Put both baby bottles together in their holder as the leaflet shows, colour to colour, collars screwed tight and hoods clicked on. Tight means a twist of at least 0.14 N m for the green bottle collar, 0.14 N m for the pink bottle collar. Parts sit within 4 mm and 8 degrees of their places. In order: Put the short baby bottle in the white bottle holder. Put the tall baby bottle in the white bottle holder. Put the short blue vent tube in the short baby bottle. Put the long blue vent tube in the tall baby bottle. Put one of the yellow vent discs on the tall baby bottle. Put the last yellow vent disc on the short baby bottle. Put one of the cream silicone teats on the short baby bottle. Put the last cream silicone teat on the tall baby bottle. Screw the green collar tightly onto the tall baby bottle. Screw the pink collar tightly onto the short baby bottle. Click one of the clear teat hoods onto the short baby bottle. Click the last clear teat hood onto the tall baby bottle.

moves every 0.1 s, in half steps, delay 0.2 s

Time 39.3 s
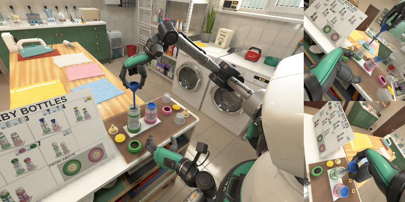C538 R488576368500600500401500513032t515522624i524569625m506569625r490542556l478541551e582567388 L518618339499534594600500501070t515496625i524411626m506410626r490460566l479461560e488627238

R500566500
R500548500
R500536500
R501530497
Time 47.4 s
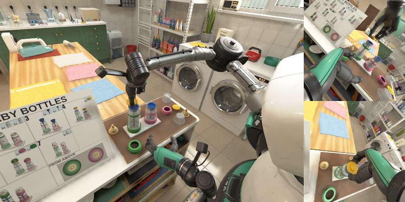C538 R487592367499600500488500599040t515518624i524573626m506573625r490543556l478542551e567542377 L518618339499535594600500501070t515496625i524411626m506410626r490460566l479461560e488627238

hold
hold
hold
R498508501
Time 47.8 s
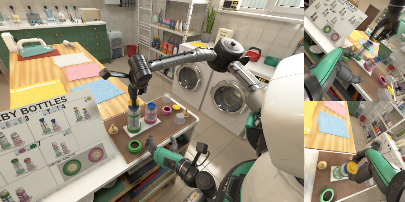C538 R488594368500600500488500599040t515518624i524573626m506573625r490543556l478542551e569543379 L518618339499534594600500501070t515496625i524411626m506410626r490460566l479461560e488627238

R497518499
R497522499
R500518500
R500510500
R500504500
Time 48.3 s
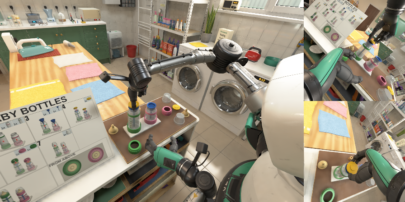C538 R487597368500600500488500599040t515518624i524573626m506573625r490543556l478542551e569544379 L518618339499534594600500501070t515496625i524411626m506410626r490460566l479461560e488627238

hold
hold
Rt500507499i500496499m500497499
Rt500499500i500499500m500499500
Ri500501500m500501500
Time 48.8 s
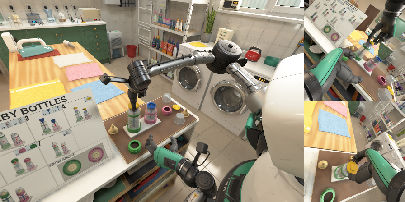C538 R487598368500600500488500599040t515518624i524573626m506573625r490543556l478542551e569545379 L518618339499534594600500501070t515496625i524411626m506410626r490460566l479461560e488627238

Rt500499500i500502500m500502500
Rt500499500i500503500m500503500
Rt500498500i500503500m500503500
Rt500493500i500508500m500507500r500500503l500499503
Rt500495500r500499504
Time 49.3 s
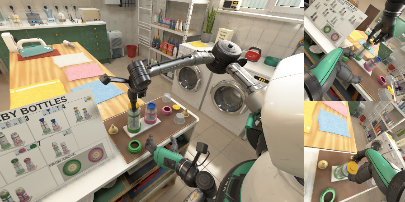C538 R487598368500600500488500599045t514516624i524576626m506576625r490543556l478542551e569545379 L518618339499534594600500501070t515496625i524411626m506410626r490460566l479461560e488627238

Rr500497504l501498506
Ri500501500m500502500r500498505l500499503
R502488499r500500504l500500503
R503468501r500501503l500500502e503484495
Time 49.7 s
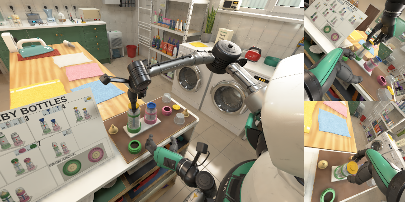C538 R487598368500600500488500599057t514511624i524583626m507582625r490540560l478540556e569545379 L518618339499534594600500501070t515496625i524411626m506410626r490460566l479461560e488627238

R520460514r500500502e524478502
R548470535500502500500r500500502
R571494554500504500500l501500501
R581518563500504500500
